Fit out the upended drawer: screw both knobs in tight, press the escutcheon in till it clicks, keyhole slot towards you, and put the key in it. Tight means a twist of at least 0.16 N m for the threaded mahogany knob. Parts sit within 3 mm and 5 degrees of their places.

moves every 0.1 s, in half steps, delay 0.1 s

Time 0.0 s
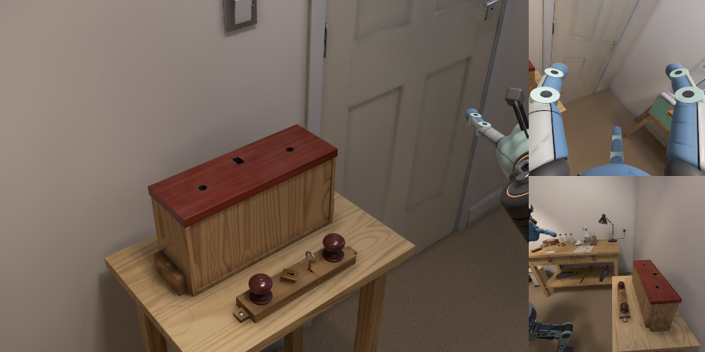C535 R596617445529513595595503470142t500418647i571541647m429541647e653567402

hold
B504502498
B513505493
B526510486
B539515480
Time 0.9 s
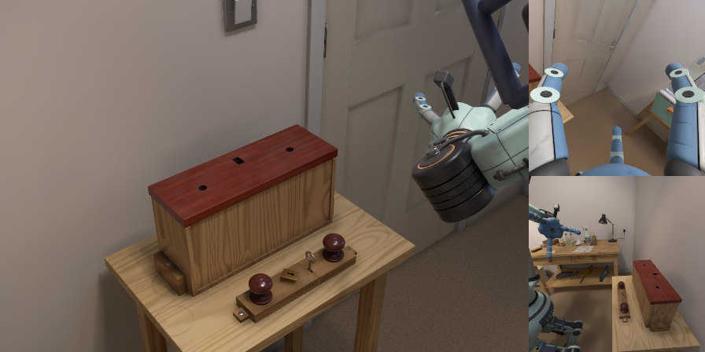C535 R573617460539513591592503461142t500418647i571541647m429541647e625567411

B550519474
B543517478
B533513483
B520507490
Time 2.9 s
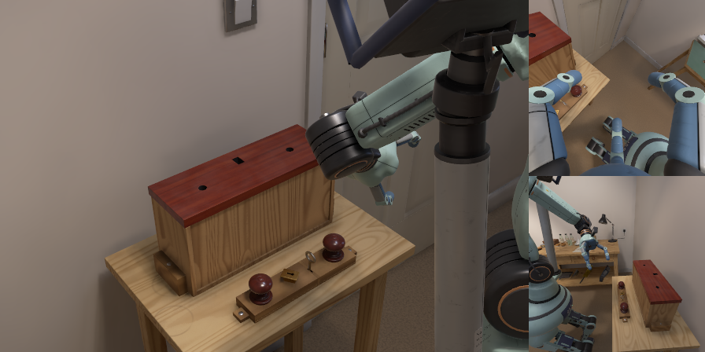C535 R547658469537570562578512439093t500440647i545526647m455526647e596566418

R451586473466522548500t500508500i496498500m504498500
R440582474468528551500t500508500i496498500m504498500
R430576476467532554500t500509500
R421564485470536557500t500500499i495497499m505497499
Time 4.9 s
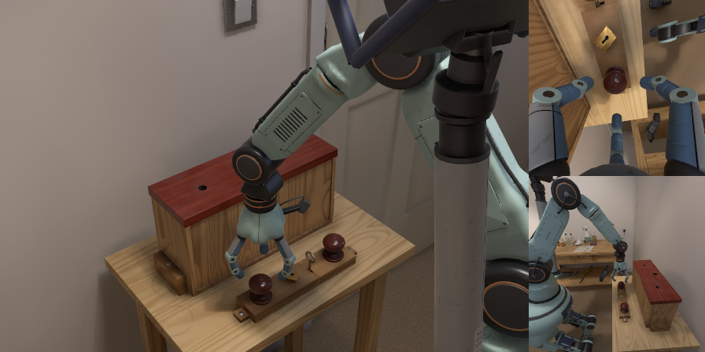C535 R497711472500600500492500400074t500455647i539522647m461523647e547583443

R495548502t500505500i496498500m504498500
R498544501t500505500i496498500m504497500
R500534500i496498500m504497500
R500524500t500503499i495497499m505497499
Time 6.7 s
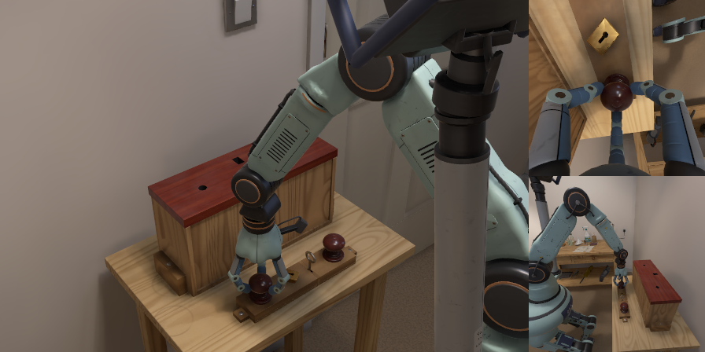C535 R496722472500600500492500400042t500470646i525515646m475514646e541589447

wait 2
R500484500
R500464500
R501448497502494505500
R501436497507488510500
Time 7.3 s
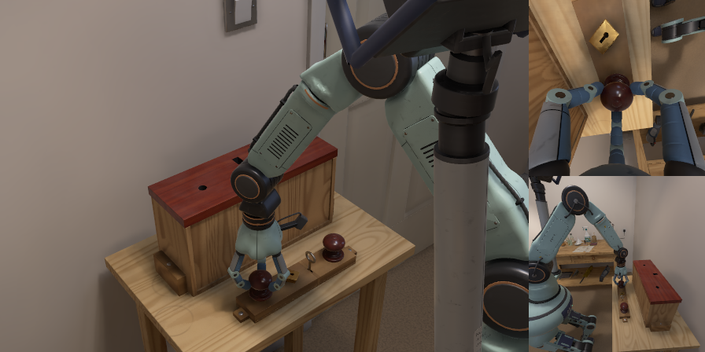C535 R496716472498600501493501400042t500470646i525515646m475514646e545585444

R503420497511482515500
R505406496514476518500
R503398497517474519500
R503398497518474516500i486490494
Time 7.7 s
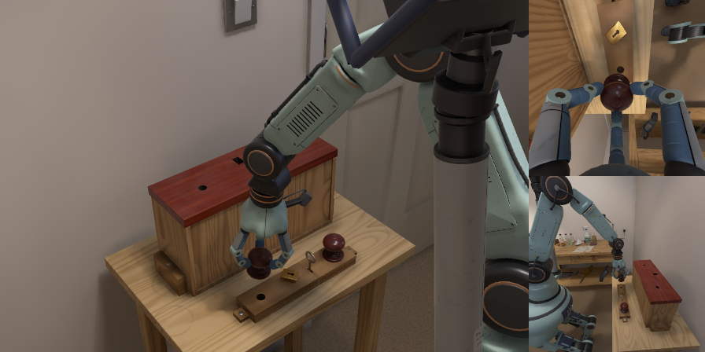C535 R496696472485598510509512401042t500470646i525515646m475514646e560574434

R499400498518474516500
R493404505519474518500
R484412518519474513500
R472424530518472505500
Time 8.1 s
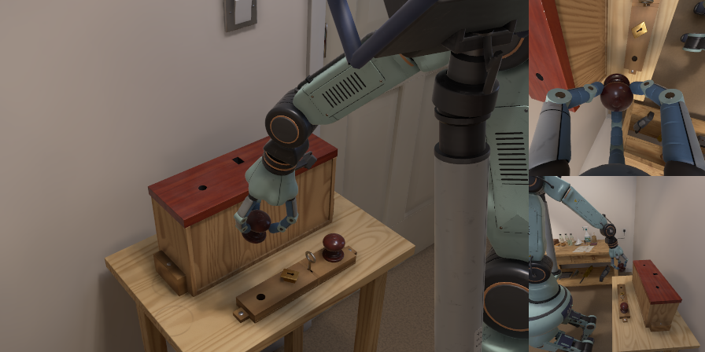C535 R494675473470593520526528408042t500470646i525514646m476514645e576568425

R458442543507472490500
R447460554494474476500
R439480564490476472500
R433492571487474471500
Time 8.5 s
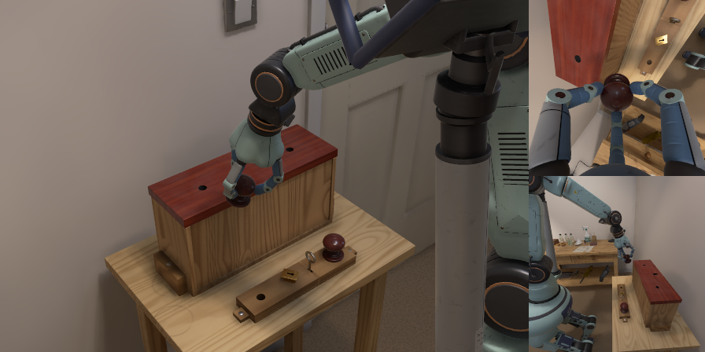C535 R485665483477596515545524414042t500470646i525514646m476514645e564572432

R434500573488476473500
R438506567488478477500
R457514545490484483500
R479520522494490487500
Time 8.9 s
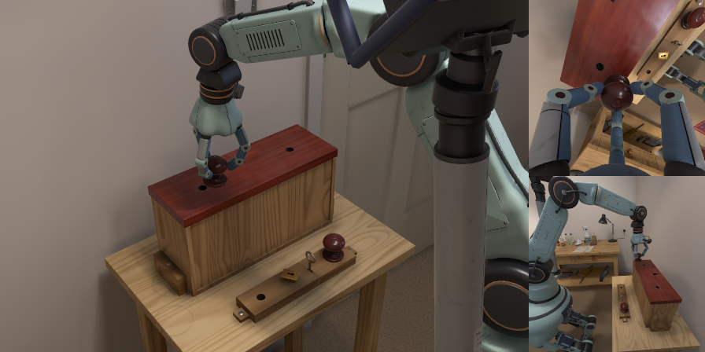C535 R472667498497600501564503423042t500470646i525514646m476514645e543588447

R494512507498494495500
R498504501499498498500
hold
hold
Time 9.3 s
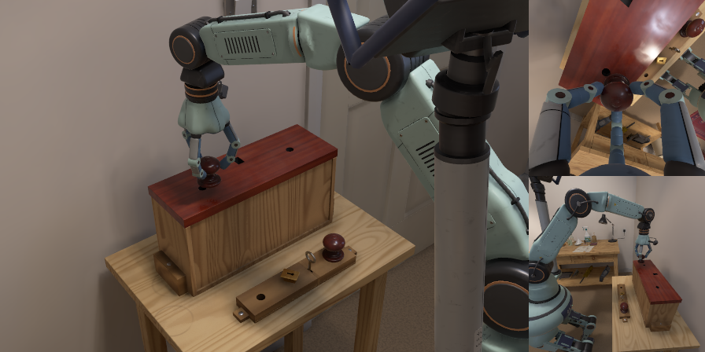C535 R471669499500600500566500425042t500470646i525514646m476514645e541591449

R494502507
R489504514
R485508520500502500500
R485510520
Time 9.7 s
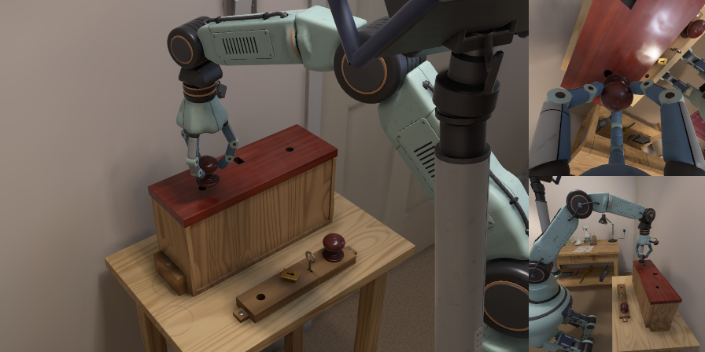C535 R469670501500600500566500424042t500470646i525514646m476514645e539593451

R487510515
R491512510
R496512506
hold
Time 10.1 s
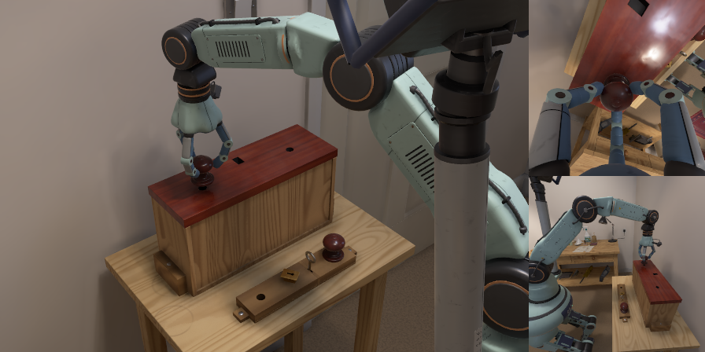C535 R467672504500600500565500424042t500470646i525514646m476514645e536597453

R500504500
R499504498
R500504500
R500502500
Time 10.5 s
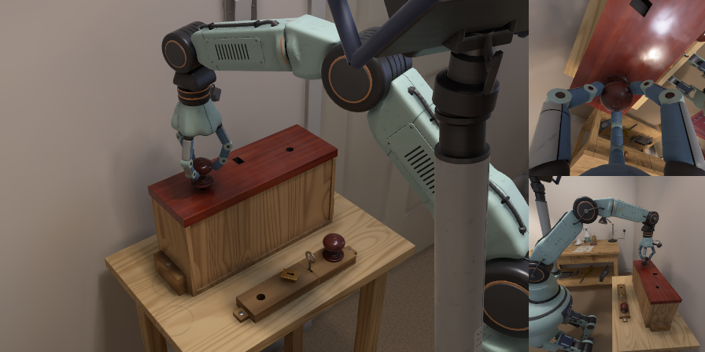C535 R467674504500600500565500424042t500471646i525514646m476514646e536597453

hold
hold
R500502500500524500500t500521491i475483486m524485487
R500502500500566500500t500532483i463476473m537478474
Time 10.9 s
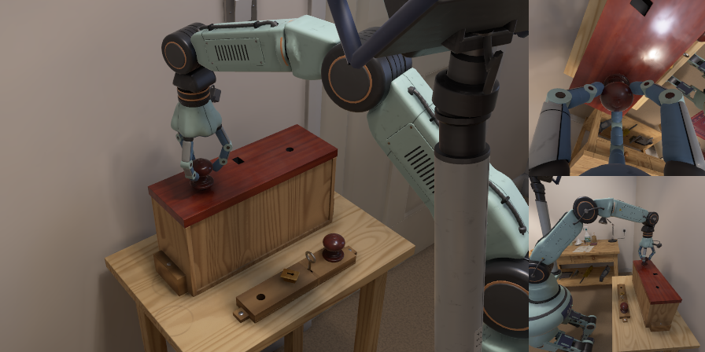C535 R467674504500600500560500420041t500471645i525514646m476514645e536597453

R501504502501596502500t500534481i461475470m539477471
R501504502501604502500i461476470
R501502502498604501500
R500502500498606501500m537477472
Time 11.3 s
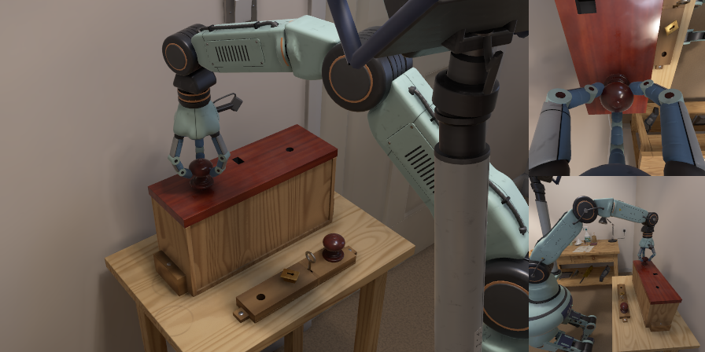C535 R467674504500600500480500402040t500472645i525514645m477514645e536597453

R500502500500606500500t500533482
R500502500500606500500
R500504500500606500500
R500504500500604500500
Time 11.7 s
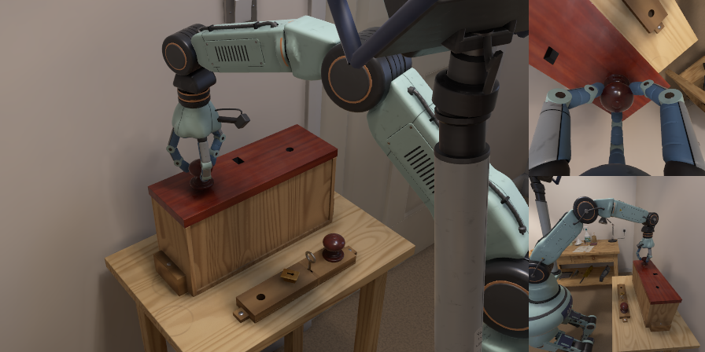C535 R467674504500600500415500447039t500472645i525514645m477513645e536597453

R500504500500604500500
R500502500500604500500
R500502500500604500500
R499502498501604502500
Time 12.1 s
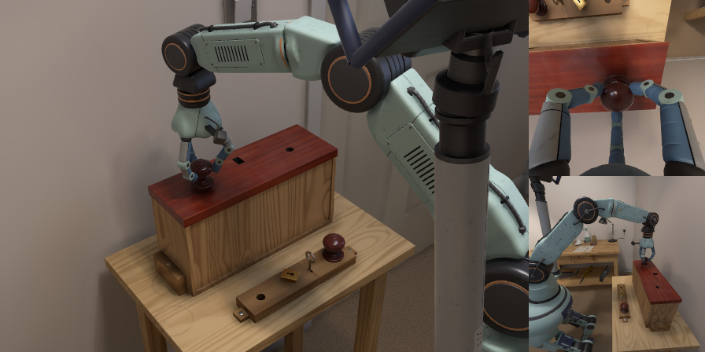C535 R467674504500600500401500513040t500472645i525514645m477513645e536597453

R499504498501604502500
R499502498500606500500
R499502498498606501500
R499502498500606500500
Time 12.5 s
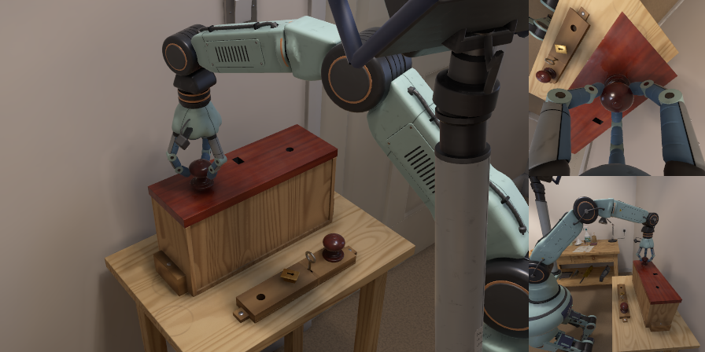C535 R467674504500600500439500579039t500472645i524514645m477513645e536597453

R499500498500606500500
R497500499501604502500
R497502499501604502500
R497502499500604500500
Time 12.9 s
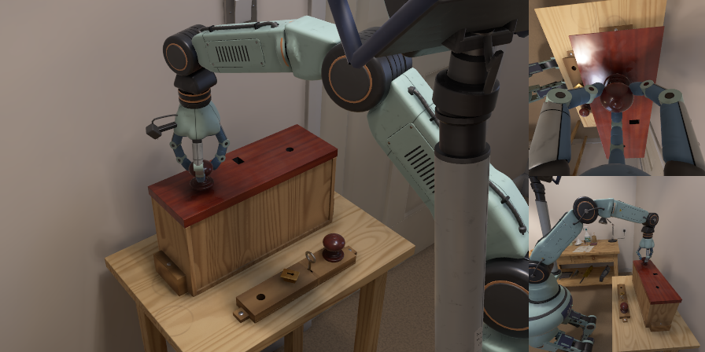C535 R467675504500600500524500597040t500472645i524514645m477513645e536597453

R497500499500606500500
R498500501500604500500
R498502501500606500500
R498500501500606500500
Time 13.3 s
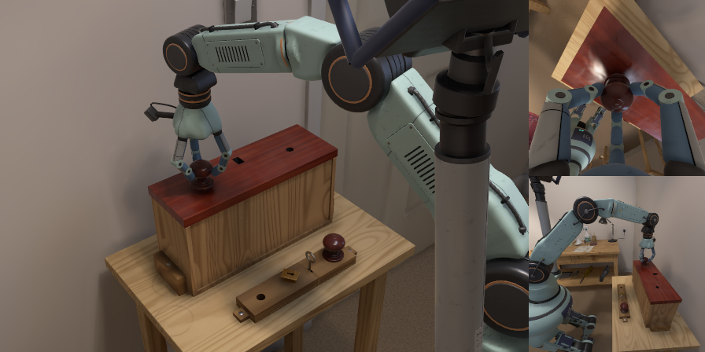C535 R467675504500600500580500560040t500472645i524514645m477513645e536597453

R498500501502606499500
R498502501502604499500
R498502501501604502500
R498500501501596502500
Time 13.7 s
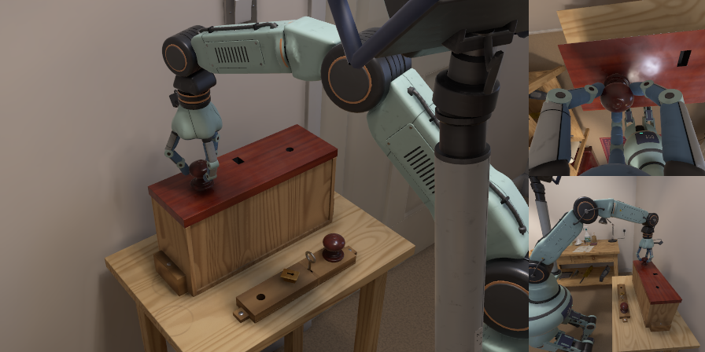C535 R467675504500600500599500485040t500472645i524514645m477514645e536597453

R498500501500558500500
hold
hold
Rt500531484i463476473m536477473
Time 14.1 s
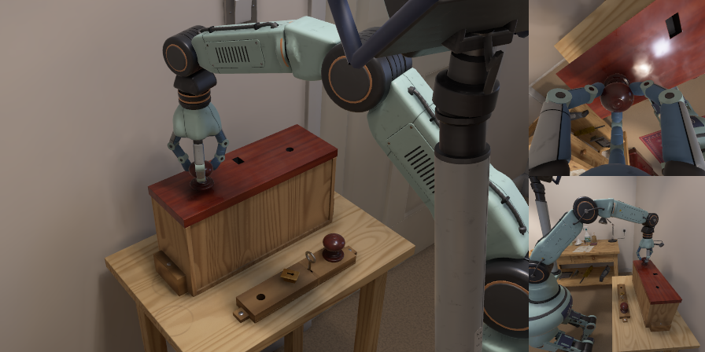C535 R467675504500600500592500460040t500472645i525514645m477514645e536597453

R499500503500500500500t500516494i480487490m519488490
R499500503500494500500t500499500i500500501m500500501
R498500501500456500500t500498500i502501500m498501500
R500502500500412500500t500496500i503501500m497502500
R500502500500392500500
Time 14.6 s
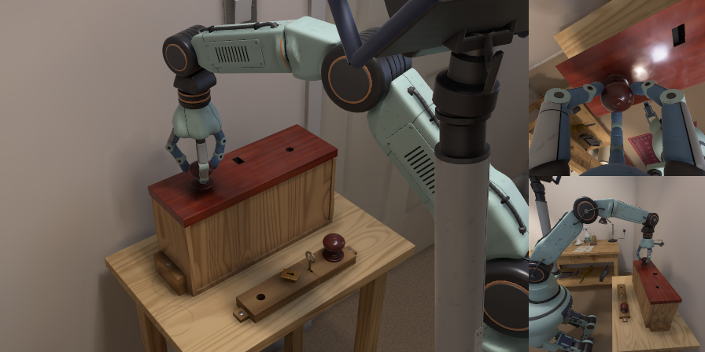C535 R467675504500600500600500502047t500468645i527516646m473515646e536597453

R500498500500390500500t500499500
R500498500500390500500t500499500i502501500m498502500
R500500500500390500500t500498501m497502501
R500500500500390500500i502501501
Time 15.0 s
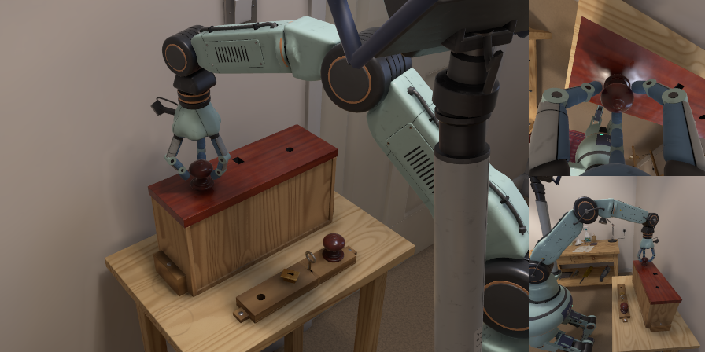C535 R467675504500600500565500576052t500466646i529517646m471517646e536597453

R500500500500390500500t500498501i502501501
R500500500500390500500m499500500
R500500500500392500500m499500500
R500500500500390500500t500499500
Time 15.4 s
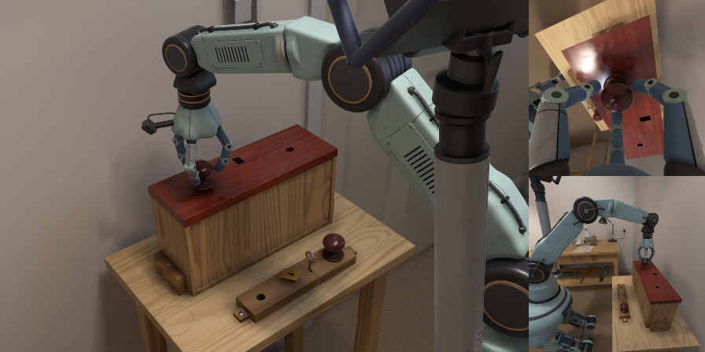C535 R467675504500600500499500600054t500465646i531517647m470518646e536597453

R500500500500388500500
R500498500500390500500
R500498500500390500500
R501500502500392500500
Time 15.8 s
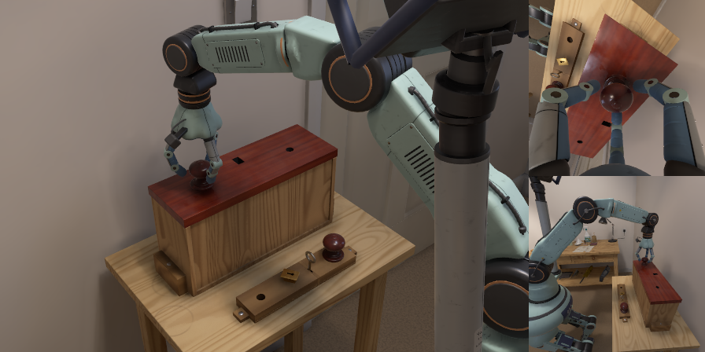C535 R467675504499600500425499566055t500464646i531518647m469518647e536597453

R501500502499388498500
R500500500499390498500
R499500498500390500500
R500500500500390500500
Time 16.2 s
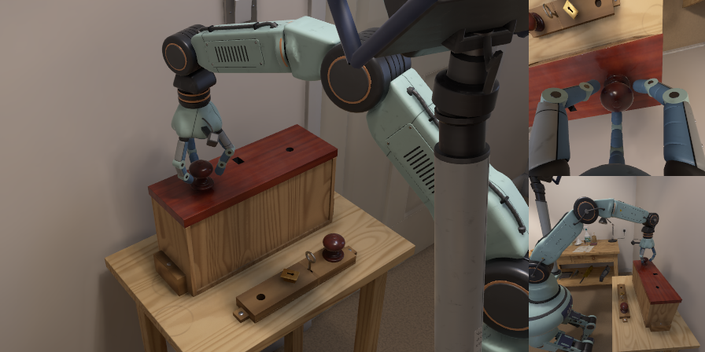C535 R467675504500600500401500488055t500464646i531518647m469518647e536597453

R500500500500390500500t500504500i496498500m504498500
R500500500500392500500
R500500500500396500500t500504500i496498500m504498500
R500500500500434500500t500504500i496498500m504498500
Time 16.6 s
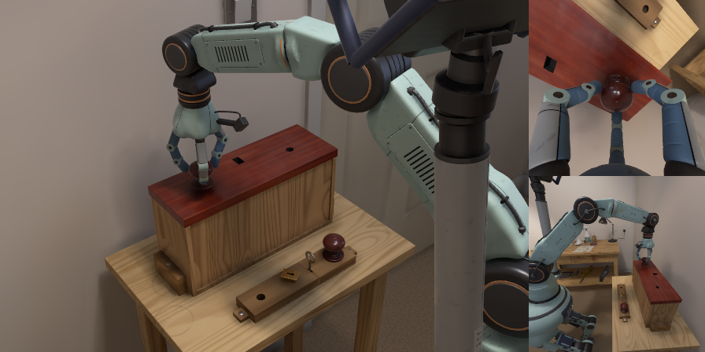C535 R467675504500600500440500420047t500468646i527516647m473516646e536597453

R500500500500484500500t500499500i499500500m501500500
R500500500500542500500t500509497i487492495m513493495
R500500500500586500500t500522491i472483485m528484485
R500500500500606500500t500532484i462478473m537477473
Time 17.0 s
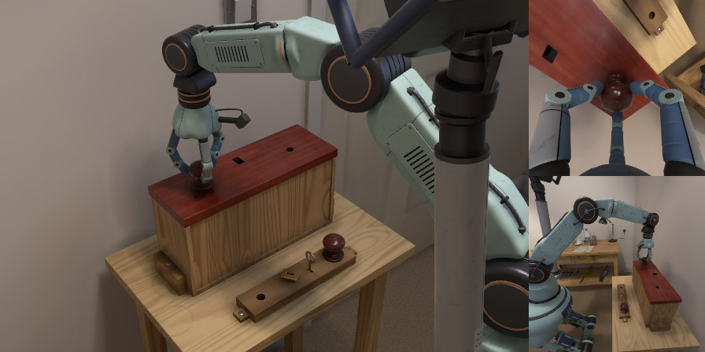C535 R467675504500600500418500443040t500471646i524513646m477515646e536597453

R500498500500610500500t500529485i464480475m534479476
R500496500500612500500t500526488i467482479m531481480
R500496500503610501500t500524489i469483481m529482482
R500496500503610501500t500523490i471484483m528482483
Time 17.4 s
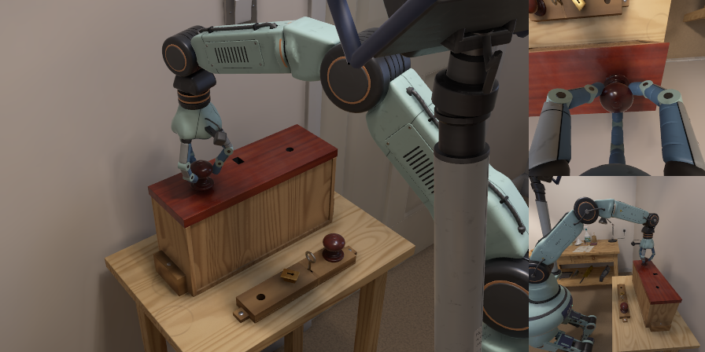C535 R467675504500600500401500513039t500472645i524514646m477514645e536597453

R500496500500610500500t500522490m527483484
R500496500498610501500i472485484m526483485
R500496500500610500500t500521491
R499496498500610500500
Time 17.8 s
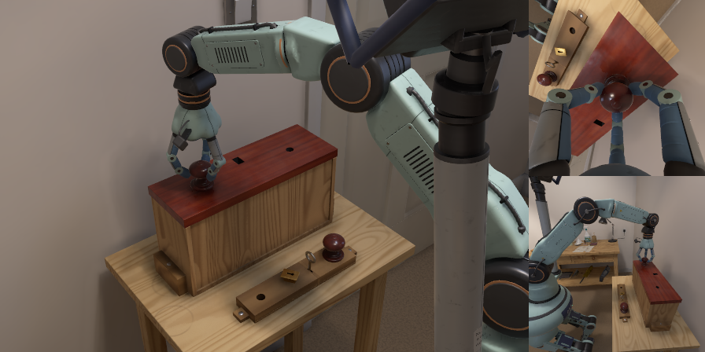C535 R467675504500600500443500582040t500471645i524514646m477514646e536597453

R499498498501610502500
R500498500501610502500i474485485m526484485
R499496498500608500500
R499496498500610500500
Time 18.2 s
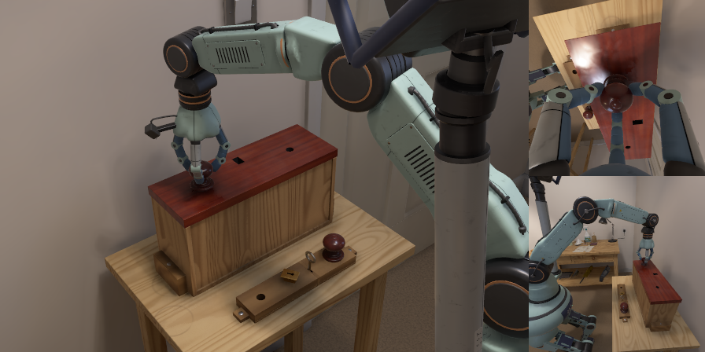C535 R467675504500600500532500595040t500472645i524514646m476514646e536597453

R499498498500612500500t500520491
R499496498500610500500m525484485
R500496500500610500500
R497498499500608500500
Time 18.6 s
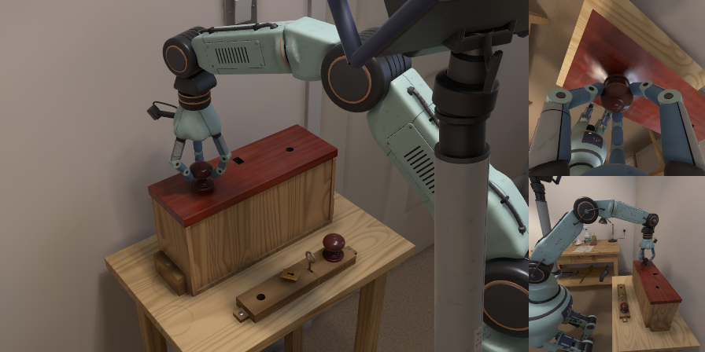C535 R467676504500600500587500549040t500472645i524514646m477514646e536597453

R497498499500610500500
R498496501500610500500
R500496500501602502500t500521491i473484484m526483484
R500496500501564502500
